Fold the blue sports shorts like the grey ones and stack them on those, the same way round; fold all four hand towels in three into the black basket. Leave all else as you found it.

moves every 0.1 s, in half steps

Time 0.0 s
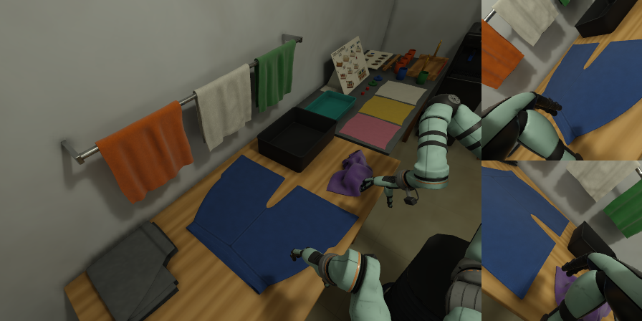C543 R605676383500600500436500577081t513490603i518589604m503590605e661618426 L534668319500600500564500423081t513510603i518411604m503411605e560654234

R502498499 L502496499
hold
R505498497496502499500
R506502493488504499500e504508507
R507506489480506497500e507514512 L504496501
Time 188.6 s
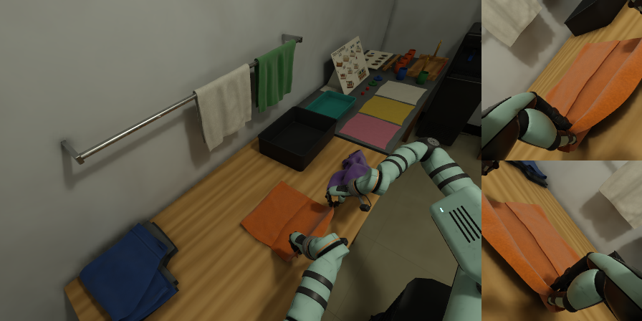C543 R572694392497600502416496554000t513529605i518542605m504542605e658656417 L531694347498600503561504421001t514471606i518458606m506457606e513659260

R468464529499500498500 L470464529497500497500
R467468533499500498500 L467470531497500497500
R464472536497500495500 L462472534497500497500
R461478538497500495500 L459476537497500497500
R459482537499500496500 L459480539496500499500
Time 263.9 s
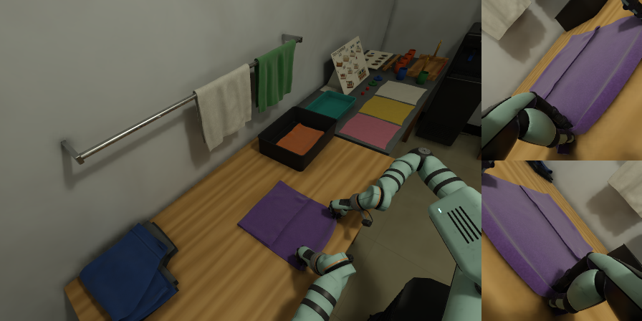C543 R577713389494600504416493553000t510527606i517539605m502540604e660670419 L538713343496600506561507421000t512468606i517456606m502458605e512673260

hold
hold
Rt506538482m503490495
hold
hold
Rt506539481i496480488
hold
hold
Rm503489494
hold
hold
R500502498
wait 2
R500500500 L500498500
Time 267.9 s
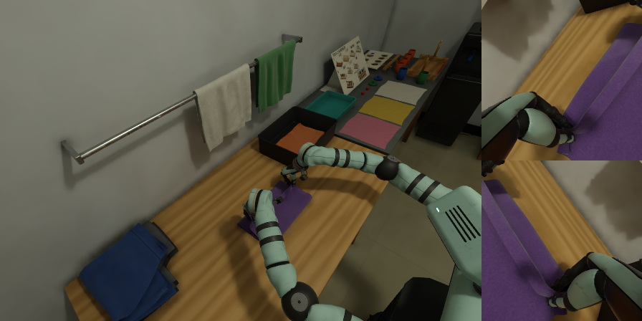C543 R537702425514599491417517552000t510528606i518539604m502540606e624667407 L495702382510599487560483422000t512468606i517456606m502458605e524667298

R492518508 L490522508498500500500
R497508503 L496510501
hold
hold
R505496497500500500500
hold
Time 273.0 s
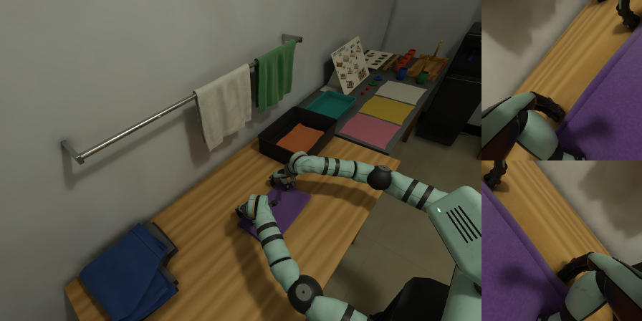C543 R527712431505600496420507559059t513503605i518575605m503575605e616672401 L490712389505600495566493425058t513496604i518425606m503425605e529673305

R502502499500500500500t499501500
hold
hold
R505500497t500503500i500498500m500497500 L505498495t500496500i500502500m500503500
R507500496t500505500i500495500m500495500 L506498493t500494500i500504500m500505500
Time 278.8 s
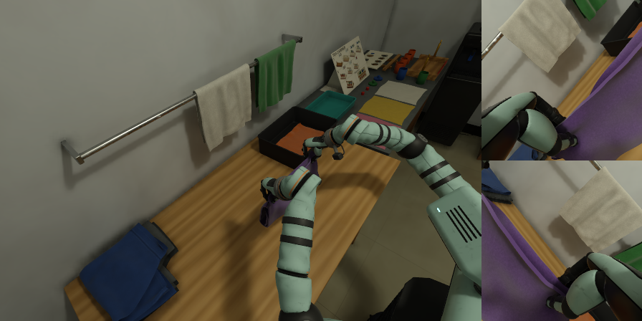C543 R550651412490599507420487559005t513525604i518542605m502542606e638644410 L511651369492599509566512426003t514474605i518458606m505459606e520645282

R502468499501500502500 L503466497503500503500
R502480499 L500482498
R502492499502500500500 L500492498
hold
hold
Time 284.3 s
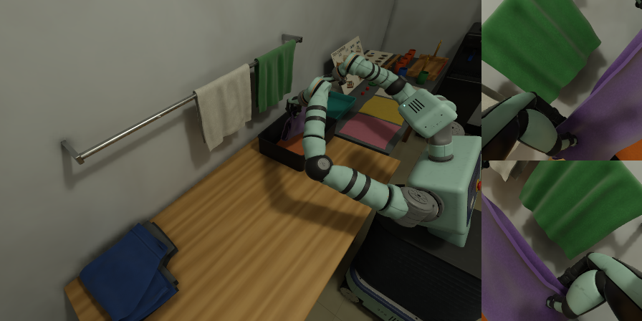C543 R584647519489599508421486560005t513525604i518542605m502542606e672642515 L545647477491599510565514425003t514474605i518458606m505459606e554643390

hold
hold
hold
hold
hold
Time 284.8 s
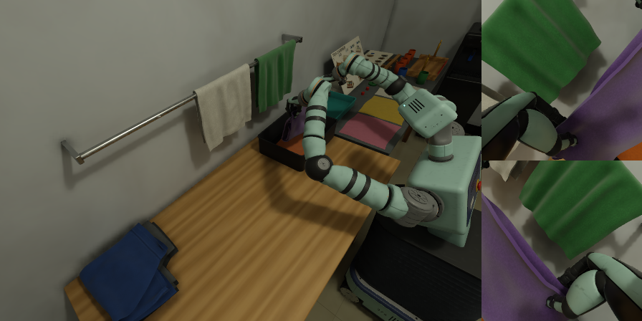C543 R584647519489599508421486560005t513525604i518542605m502542606e672642515 L545647477491599510565514425003t514474605i518458606m505459606e554643390

hold
R506504500 L509504496
R512512503 L517512496
R517520506 L527520499
R521528507500498500500 L533528498
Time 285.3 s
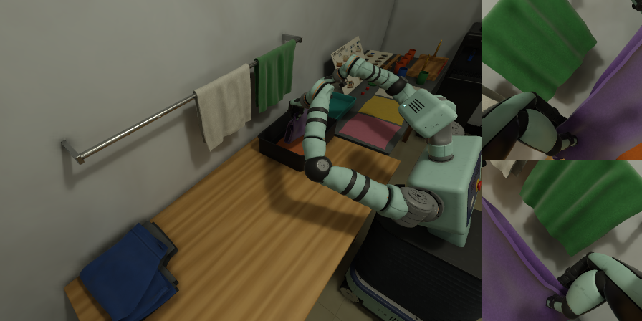C543 R586650519489599508421486560005t513525604i518542605m502542606e675644516 L548650476491599511565514425003t514474605i518458606m505459606e554644389

R523534508 L533534494500498500500
R520538503 L531538491
R517542498 L525542490
R514544495499498498500 L519544488499500498500
R510548492 L516548487
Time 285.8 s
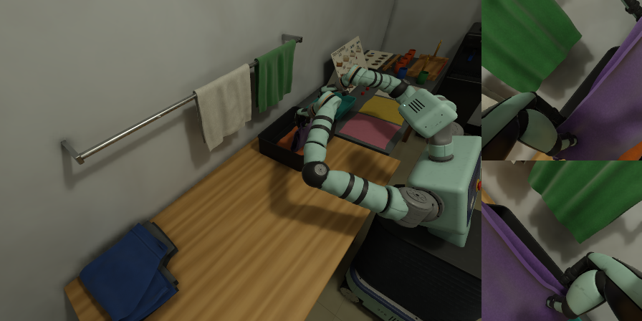C543 R591662520489599508420487559005t513525604i518542605m502542606e682650520 L556662475491599510566514426003t514474605i518458606m505459606e551648387

R511550490499500498500 L514550487497500497500
R511548490497500497500 L511548488
R506546493497500497500 L506546493497500497500
R498540501497500495500 L495540505497500497500
R489536510 L481536516497500497500
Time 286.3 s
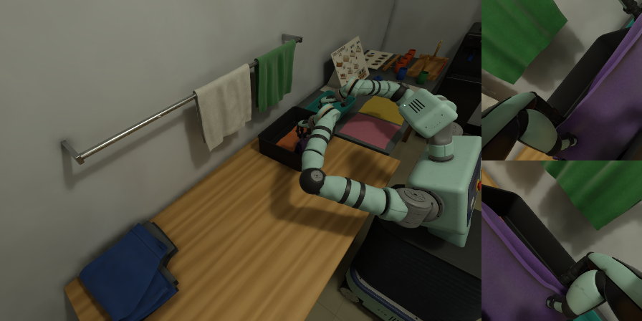C543 R592676519492600506420490559005t513525604i518542605m502542606e684656522 L557676473493599507566510426003t514474605i518458606m505459606e549654385

R481534518497500497500 L473532524497500497500
R476530523497500495500 L468530529497500497500
R474528522 L466528528497500497500
R473526524499500498500 L466528526497500497500
R473526524497500497500 L470526527499500498500
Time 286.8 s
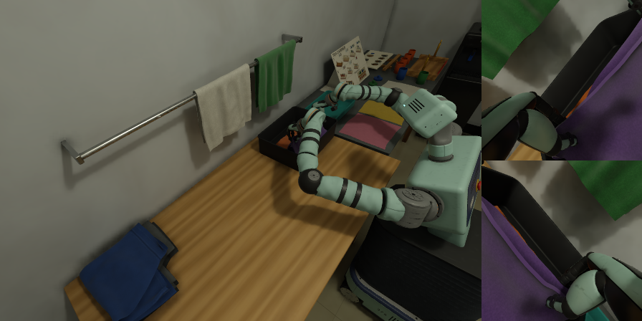C543 R585686526496600503420495559005t513525604i518542605m502542606e678661521 L548686481497600503567504425003t514474605i518458606m505459606e550661391

R473528524499500498500 L470526529499500498500
R473528524499500498500 L468528527499500498500
R473530524499500498500 L471530526499500498500
R473530524499500498500 L471530526497500497500
R474532522499500496500 L473530526
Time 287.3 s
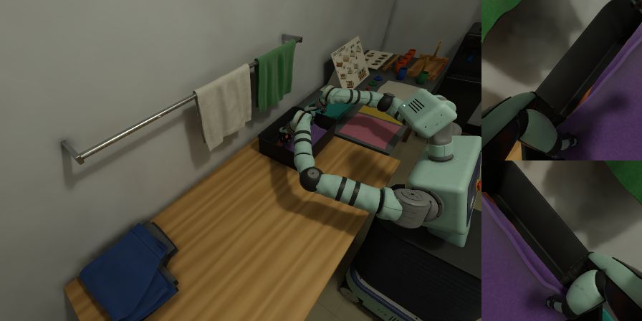C543 R577695533500600500419500559005t513525604i518542605m503542605e670666519 L539695489501600500567499425003t514474605i518458605m505459606e553666398

R476532521499500498500 L476530523498500500500
R479528517499500498500 L477528519498500500500
R486520515499500498500 L484520514499500498500
R490514508 L490514508
R495506503 L495504503
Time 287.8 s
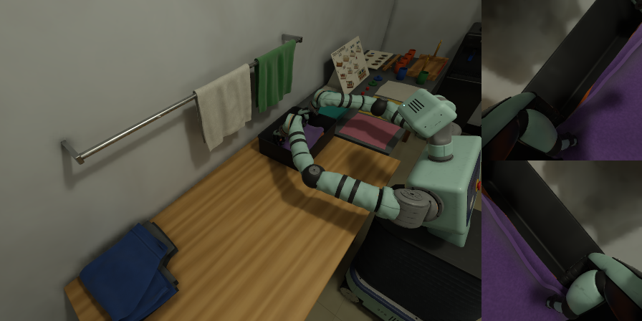C543 R572703538503600498419504559005t513525604i518542605m503542605e663670515 L534703495503600497567496425003t514474605i518458605m505459606e557670405

hold
hold
hold
hold
Rt503532487i497478488m502489494 L500498498t503467486
Rt502521493i499489495m501499498 L500496500t501479492i498511494m499501497
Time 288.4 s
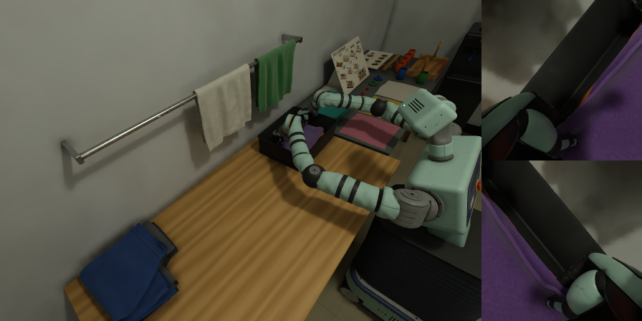C543 R571703538503600498419503559005t513525604i518542605m502542605e663670515 L533703495502600498567497425003t514474605i518458606m505459606e557670405

Rt500498500i500513501m500514500 L498496501t499502500i500486502m498482501
R500496500t499481500i500531501m500528500 Lt499520500i501470501m499471501
R498496501t498478500i496530499m501524500 L500496500t500524500i503470500m499475500
R498496500t499480499i497522497m501516499 L498496500t500520499i502480498m500486499
R498496500500500500500t500492499i498508498m501509499 L498496500t500508499m500492498
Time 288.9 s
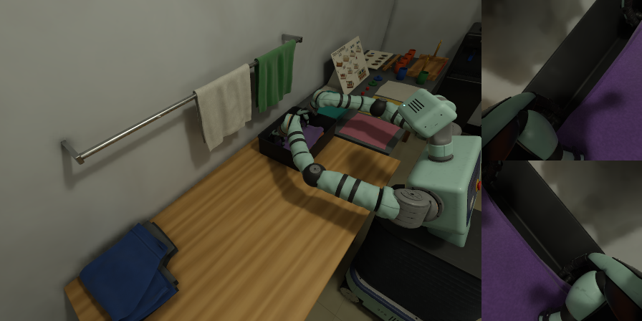C543 R571703539503600498419503559052t513506605i518572605m503569606e662670515 L532703496502600498567497425052t512493605i518427606m503431606e558669406

Rt500499500 L500496500i500499499
R500496500i500500501 L500496500m500497500
R500496502m500501500 L500496500
R498494501 L500496500
L498496500
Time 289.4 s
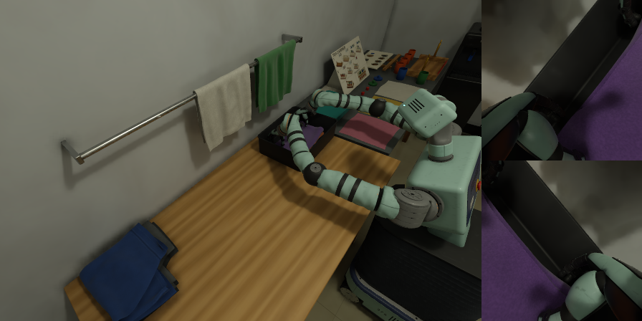C543 R570703540503600498419504559057t512505605i517574606m503574605e660670514 L531703497502600498567497425057t512495604i518426605m503426605e559669407

R500494498 L498494500
R500490498 L500490500
R500482498 L502482499
R502474499 L503474497
R502464499 L503464497
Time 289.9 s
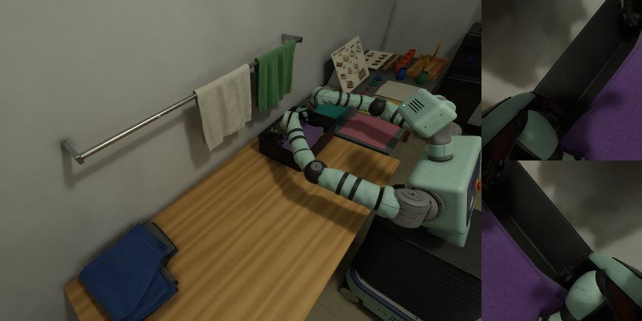C543 R569699540503600498419503559057t512505605i517574606m503574605e660668514 L531699497502600498567497425057t512495604i518426605m503426605e559668408

R503454497 L503454497
R503448495 L503448495
R506448493 L506446493
R508452492 L509452490
R511458490 L511460490
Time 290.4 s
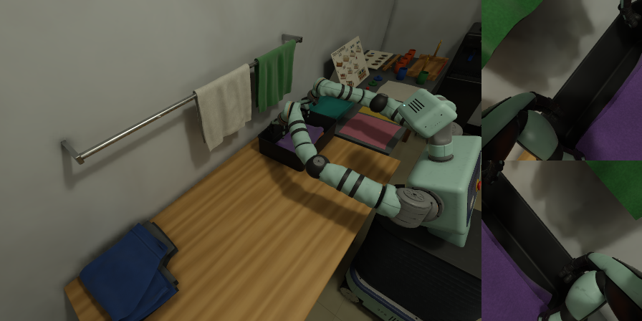C543 R570687539503600498419503559057t512505605i517574606m503574605e659662513 L532687496502600498567497425057t512495604i518426605m503426605e560661409

R508474492 L508476492
R505490497
hold
hold
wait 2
L503496497
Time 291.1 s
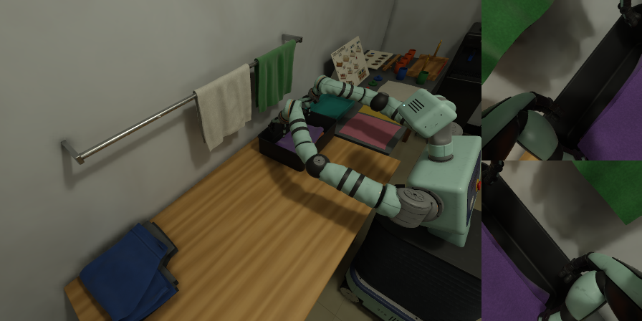C543 R571684539503600498419503559057t512505605i517574606m503574605e659661513 L533684496502600498567497425057t512495604i518426605m503426605e560660408

L503496497
hold
L503496497
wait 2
R505486487503502505500t500504500i500497500m500495501 L507486489503498505500t500494500i500505500m500505500
R508472477508504510500 L511472482508496508500
R512458468513506514500i500496500m500495500 L515458473513494514500i500505500m500505500
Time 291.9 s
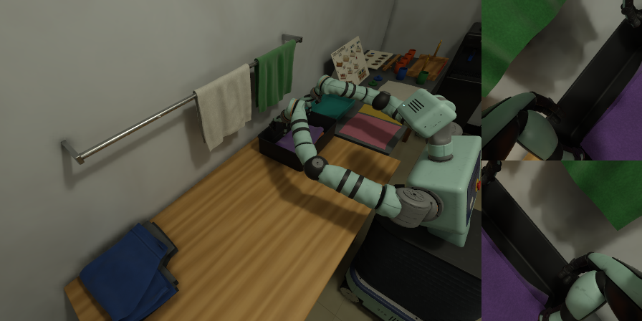C543 R571682537499600501420499560052t513507605i517572606m503571606e662660514 L533682494499600501568501426050t512492604i518430605m503430606e558660405

R516448461516508519500t500503500i500496500 L519448466518494517500t500493500i500505500
R517444459517508523500t500499500i500501500 L520446464522492520500t500499500i500502500
R516446463519508523500t500507499i500496499m500496499e524486510 L515446467522490520500t500494500i500504500m500503500
R512450476521508524500t500501500i500498500m500499500e523486508 L509450473521492522500t500502500i500499500m500501500e486488465
R510454486521506524500t500505500i500496500m500498500 L502454478523494524500
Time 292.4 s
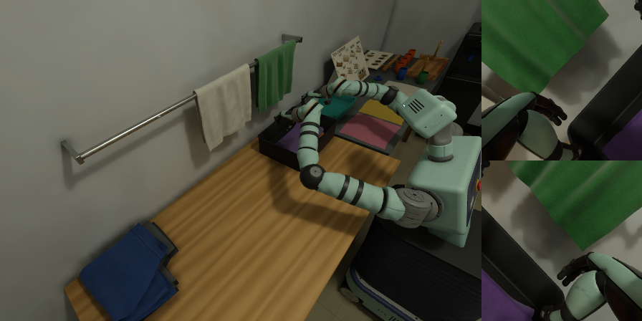C543 R574668528479596520429471564043t513512604i517568605m503566605e671656518 L537668487479596520570529435040t513486604i518434605m503433606e552656392

R509456490521502524500t500499500i501500500m500501500 L499456479523498522500t500503500
R510458494521500524500m500501500 L497460481521500524500
R509460496522500526500i500501500 L496462483523500524500
R509464498522500526500 L496462483523500524500
R511466499523500524500 L496466483523500524500
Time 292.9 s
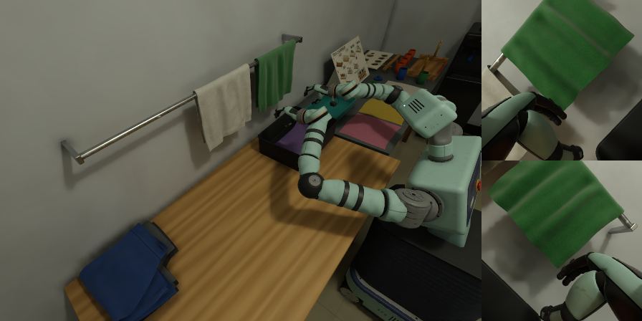C543 R576657528457582539440442555044t513511604i518568605m503568605e677657520 L535657482457582539560558445044t512489604i518432605m503433606e548657383

R509468498523500524500 L496468484523500524500
R508474500523500524500 L495474486523500524500
R508478500523500524500 L497478489522500526500
R506484500526498521500 L498484491518500527500e496516484
R506488501528496518500 L498488491515502529500e496512484
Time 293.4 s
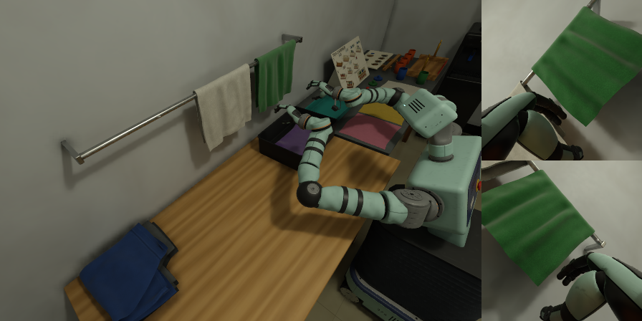C543 R577649529440557556456418537044t513511604i518568605m503568605e681661522 L533649480439557555541582460044t512489604i518432605m503433606e547661377

R505490503529496514500 L498490493511504530500
R501494504531494508500e512510503 L496492499506506533500
R499492506533494507500 L494492500504506534500
R500492506533494508500 L494494499504506532500
R498496508531494508500 L491494502504506532500
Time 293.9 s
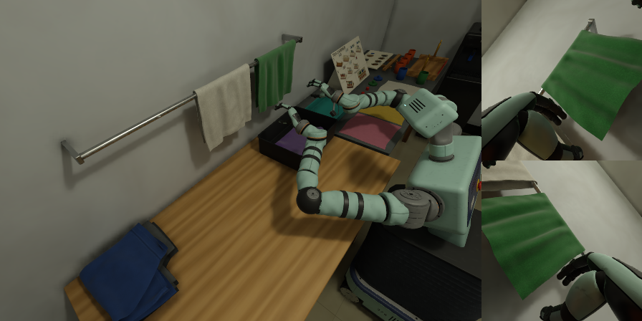C543 R577647531433533566463408508044t513511604i518568605m503568605e686665523 L531647480428533561511592463044t512489604i518432605m503433606e546664373

R496494509531494508500 L489494503504506532500
R496496509533494508500 L491494504506508533500
R496496509533494508500e504510501 L491496504506506534500
R496498509533494508500 L491498504504506534500
R496498509533494507500 L491498504504506532500
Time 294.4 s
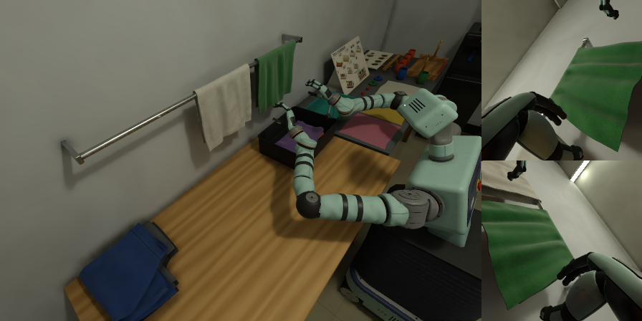C543 R575646533428509569469407480044t513511604i518568605m503568605e687668524 L528646481425509566483593467044t512489604i518432605m503433606e545667370

R496500509531492500500 L491500504498508531500
R496500509529492491500 L491500504490508530500
R496498509528492487500 L491498504484508529500e500480494
R496500507529492485500 L491500502483508527500
R496504509529492485500 L491502504481508526500
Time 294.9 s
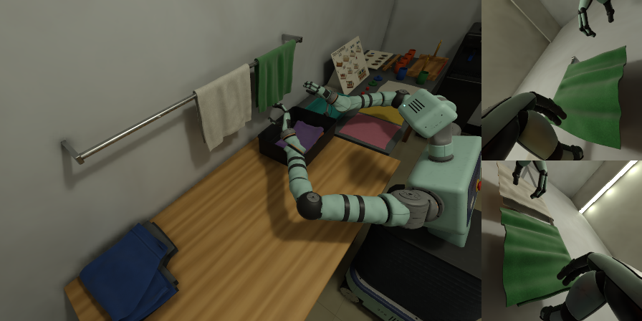C543 R573647536422495563464422449044t513511604i518568605m503568605e690666524 L524647483430495572453578460044t512489604i518432605m503433606e545665368

R495504511529492485500e502486499 L490504506481508526500
R496506509529492485500e496486499 L490506506481510526500
R494508507527490484500e494488499 L491508504481508526500
R494510509527492484500 L490512506483508527500
R493510511529492483500 L490510506483508527500
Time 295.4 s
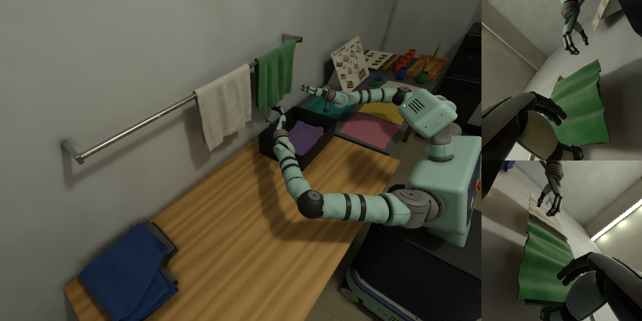C543 R571650539417492556459442430044t513511604i518568605m503568605e690662524 L521650485437491577434558453044t512489604i518432605m503433606e545661367

R494510509527492484500 L490512506481508526500
R496510507524494486500 L493510504484506523500
R497508503519494488500 L495508503487504517500
R498504501512496493500 L498506501491504512500
R500502500507498496500
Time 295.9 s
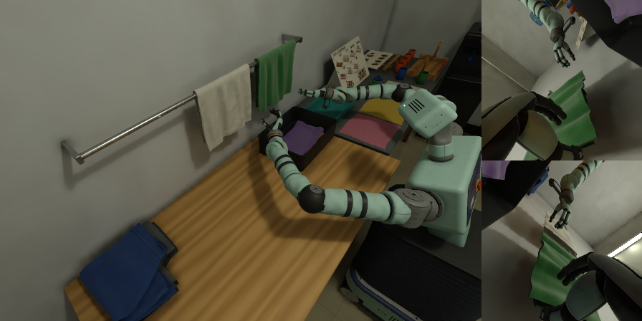C543 R569653542413491549457463417044t513511604i518568605m503568605e688657523 L519654487443491582422537450044t512489604i518432605m503433606e546657369

L502498499498500501500
hold
hold
hold
L504496499
L504496501
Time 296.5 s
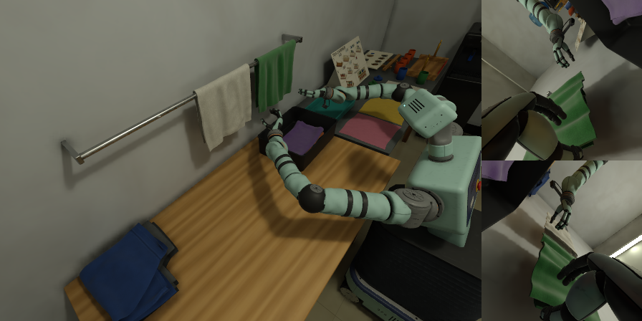C543 R569653542413491549457464417044t513511604i518568605m503568605e688656523 L519654487443491582422536449044t512489604i518432605m503433606e546656369

hold
hold
hold
Lt500487500i500489500m500487500
Lt500483500i500488500m500484501
Li501484498m500484500
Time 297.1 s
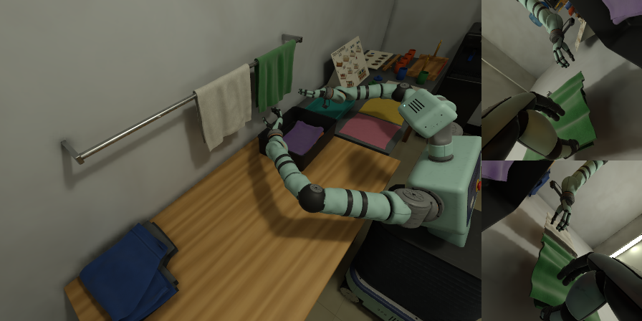C543 R569653542413491549457464417044t513511604i518568605m503568605e688656523 L519653487443491582422536449043t512477605i518422605m503420606e546656369

Lt500491500i501484497m500484498
Li501484496m500484497
Li501485494m500484496
Li501485493m500485495
Li501487492m500488495
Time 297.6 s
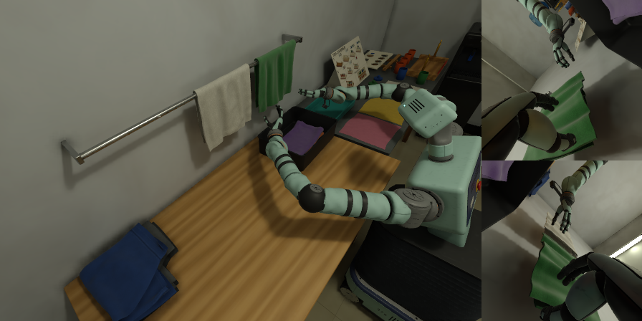C543 R569653542413491549457464417044t513511604i518568605m503568605e688656523 L519654487443491582422536449062t512471605i519398597m503396601e546656369

Li501490494m500491497
Lm500494498
Lm500495498
Lm500496499
Rt500507500i500507500m500507500 Lm500497499
Rt500517500i500506501m500516501
Rt500517500i501516498m500516500
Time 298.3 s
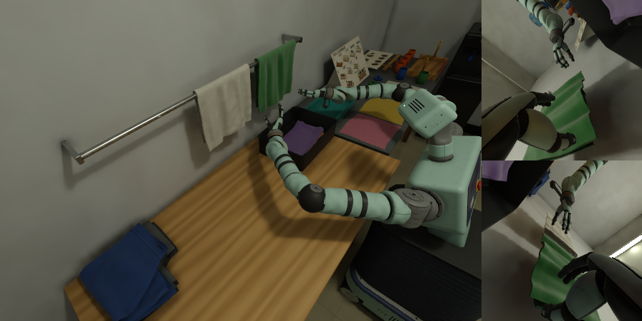C543 R569653542413491549457464417044t513517605i518573606m503574606e688656523 L519654487443491582422536449071t512471605i520390593m503386598e546656369

Ri501516497m500516499
Rt500505500i501516496m500516497
Ri501515495m500516496
Ri501515494m500515495
Ri501514493m500512496
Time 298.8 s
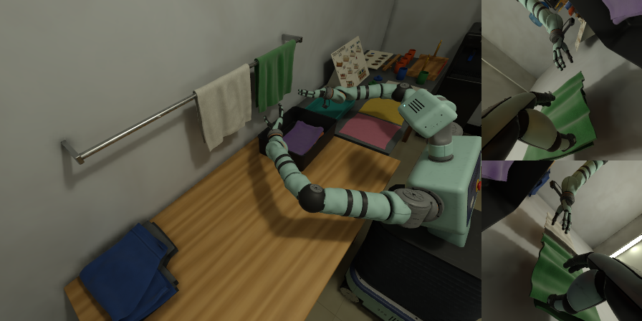C543 R569653542413491549457464417055t513528605i519594601m503598603e688656523 L519653487443491582422536449071t512471605i520390593m503386598e546656369

Ri501511494m500508498
Ri501508495m500506499
Rm500505499
Rm500506498
hold
L502496499
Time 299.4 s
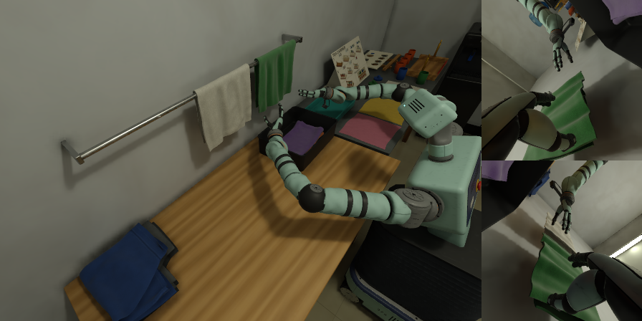C543 R569653542413491549457464417070t512529605i520609593m503613598e688656523 L519654487443491582422536449071t512471605i520390593m503386598e546656369

R498498501 L499498504
R493498504 L494498507
R487500509 L487500511
R484500513 L483500516
R481500516 L480498520
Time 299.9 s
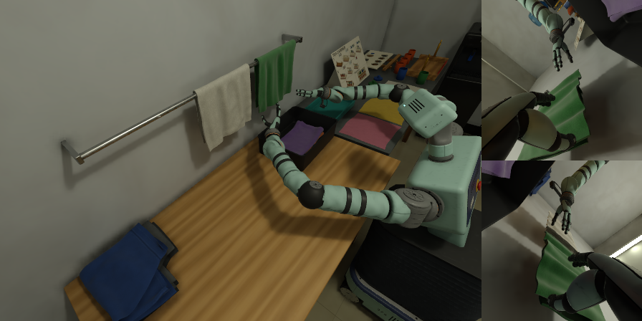C543 R566654544413491548458464417071t513528605i520609593m503614598e684657522 L516654491443491582422536450071t512471605i520390593m503386598e547656373

R479500517 L479498519
R477498517 L480496522
R477498517 L480498522500500500500
R478496513 L484496521
R479496511 L488496522
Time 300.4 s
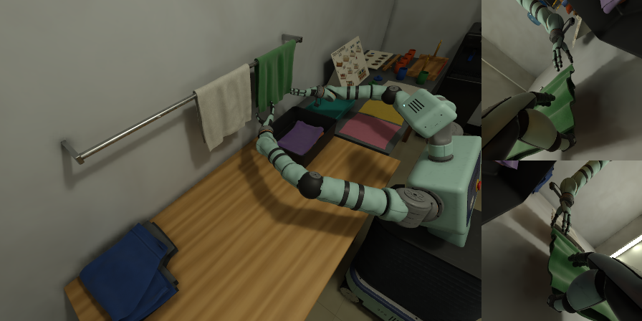C543 R559655550413491548458464417071t513528605i520609593m503614598e675657520 L509654497444491582421536450071t512471605i520390593m503386598e549657384

R482496508 L492496516
R489498503 L496496509
R496496499 L499496504
hold
hold
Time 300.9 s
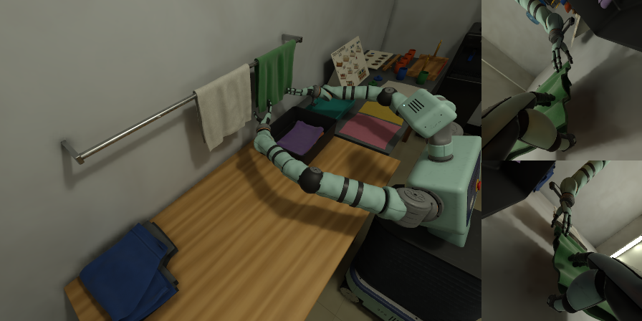C543 R555654551413491548457464417071t513528605i520609593m503614598e670658518 L507654500443491582422536450071t512471605i520390593m503386598e550657389

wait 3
R505498497
R504498499 L503498495
hold
L503496497
hold
hold
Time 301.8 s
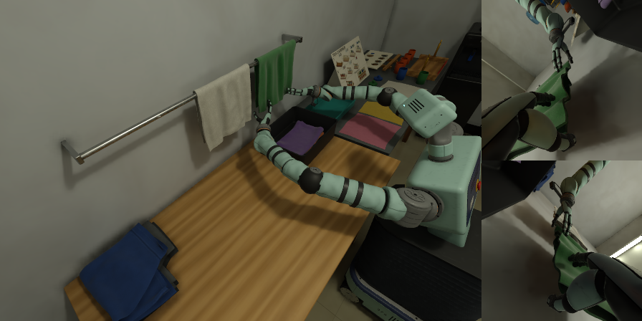C543 R555655552413491549457464417071t513528605i520609593m503614598e670658518 L507654500443491582422536450071t512471605i520390593m503386598e550657388

R502496492 L507496498
R499496489 L508496500
R497494489 L512496503
R496494484 L514498503
R494494482 L515498504
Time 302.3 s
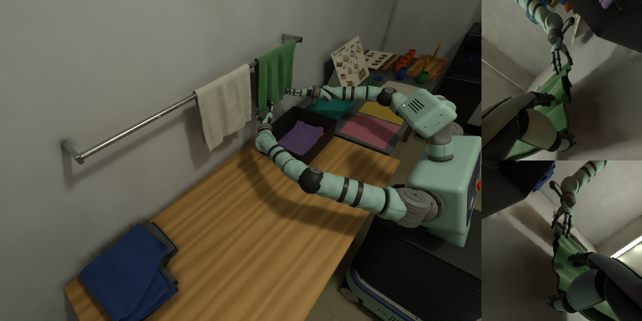C543 R554654549413491549457464417071t513528605i520609593m503614598e669658518 L509654501443491582422536450071t512471605i520390593m503386598e550657389

R492492482 L517496506
R492490483 L516494508
R492490483 L514494508
R492490483 L514492508
R493490486 L514490508
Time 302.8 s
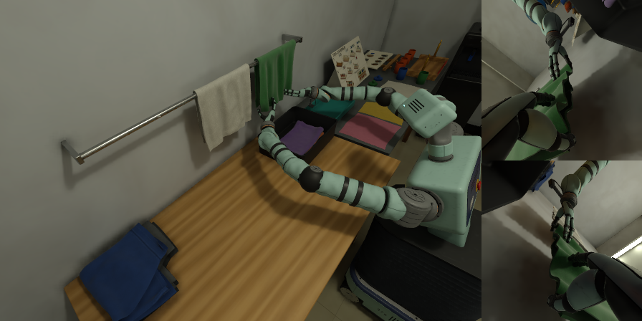C543 R551653545413491549457464417071t513528605i520609593m503614598e668657517 L512654504443491582422536450071t512471605i520390593m503386598e551657390

R497492489 L513490505
R499494489 L510492502
hold
hold
hold
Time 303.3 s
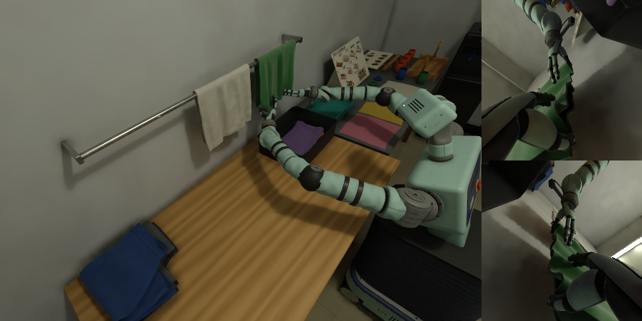C543 R550652544413491549457464417071t513528605i520609593m503614598e667657516 L513653505443491582422536450071t512471605i520390593m503386598e551657391

hold
hold
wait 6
R506496500t500498500i499494504m500492504 L503496495t500502500i500504503m500508504
R508496500t500502500i497470513m500471508 L502496492t500498500i498525513m500530508
R510498501t500501500 L501498490
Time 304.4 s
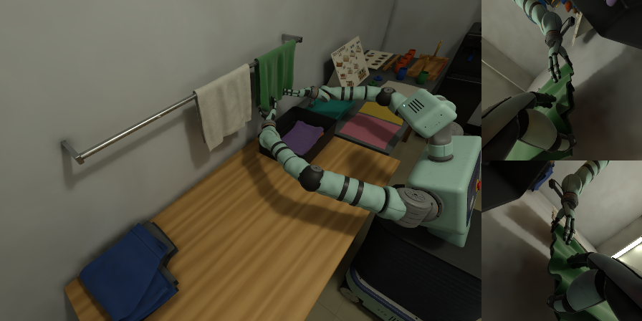C543 R550652545413491549457464417067t512528605i520606595m503609600e667657517 L513653505443491582422536450068t512472605i520393595m503390600e551656390

R510498501i499478507m500481503 L501498490
R510498501t500503500i500490501 L499498489t500497500i499510502
R510496501t500503500i500495500m500496500 L499498489t500497500m500505500
Rt500504500i500495500m500496500 Lt500496500i500504500
Rt500504500i500495500m500496500 Lt500495500i500504500m500504500
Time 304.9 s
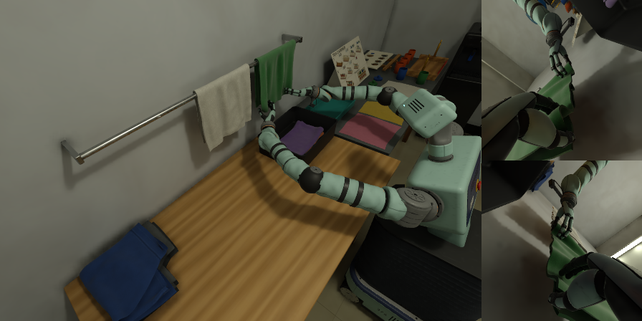C543 R552652546413491549457464417035t512532605i518576605m503583605e669656517 L512653503443491582422536450036t512467605i518419606m503418605e550657388

R503498497t500504500i500495500m500495500 Lt500495500i500504500m500505500
Rt500504500i500495500m500495500 Lt500495500i500504500
Rt500505500i500495500m500495500 Lt500495499i500504500m500505500
Rt500506500i500495500m500495500 Li500504500m500505500
Ri500495500m500495500 Li500504500m500505500
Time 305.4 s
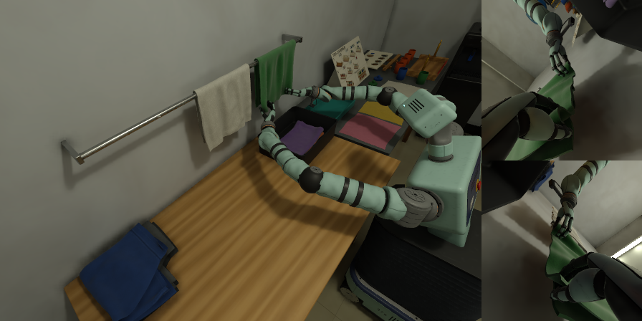C543 R552652546413491549457464417022t512538605i518568605m503576605e669657517 L512653503443491582422536450023t512460604i518425606m503424605e550657389

Ri500495500m500495500 Li500504500m500505500
Ri500495500m500495500 Li500504500m500505500
Ri500495500m500495500 Li500504500m500505500
Ri500495500m500495500 Li500504500m500505500
Ri500495500m500495500 Li500505500m500505500
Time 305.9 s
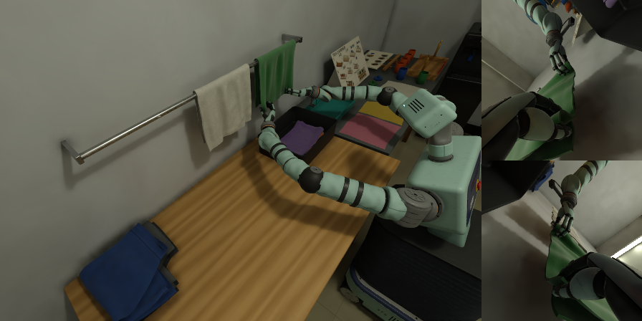C543 R552652546413491549457464417011t513541604i518561605m503569606e669657517 L512653503443491582422536450016t512459604i518431606m503431606e550657389

Ri500495500m500495500 Li500505500m500505500
Ri500495500m500495500 Li500505500m500506500
Ri500495500m500495500 Li500506500m500506500
Ri500494500m500494500 Li500506500m500506500
Ri500494500m500494500 Li500506500m500506500
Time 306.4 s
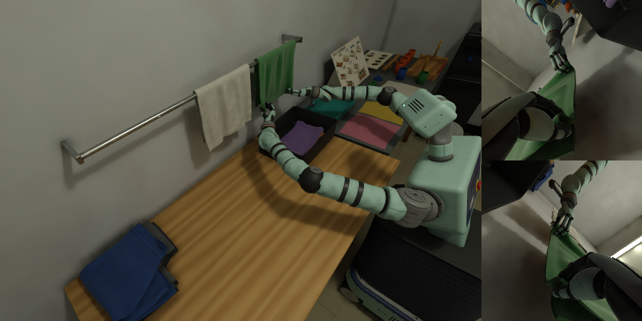C543 R552652546413491549457464417005t512540605i518555606m503560606e669657517 L512653503443491582422536450007t512459604i518440606m503440606e550657389

Ri500493500m500494500 Li500506499m500506499
Ri500492499m500494499 Li500506499m500507499
Ri500490499m500494500 Li500506500m500507499
Ri500494498m500494499 L503496497
Ri500496498m500493499 Li500505500m500506500
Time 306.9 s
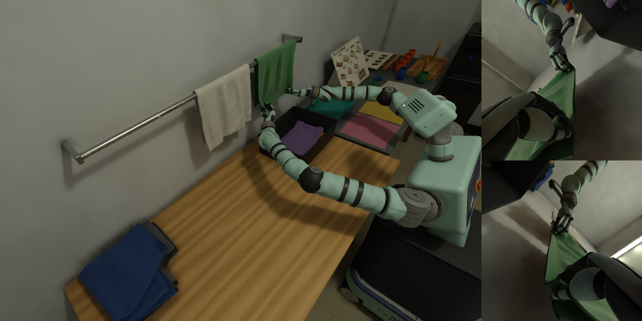C543 R552652546413491548457464417003t512537605i518550607m503555606e669657517 L512653503443491582422536450003t512461605i518445606m503446606e550656389

Rm500492499 Li500507500m500506500
Li500508499m500507499
Li500509499m500508499
Rt502516495i499489497m500493497 Li499505498m500508498
Rt503527488i498482493m500490494 Lt501494499i499506498m501504498
